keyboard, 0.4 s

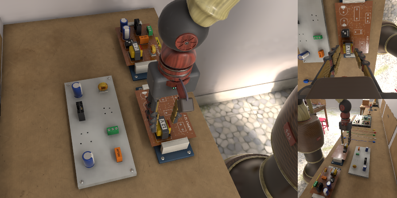R 72 569 367, -1 100 1, 96 1 26, 43. Camera 676, 5 80 60, 100 -7 0

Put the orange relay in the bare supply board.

> a65 r2 s36 x16
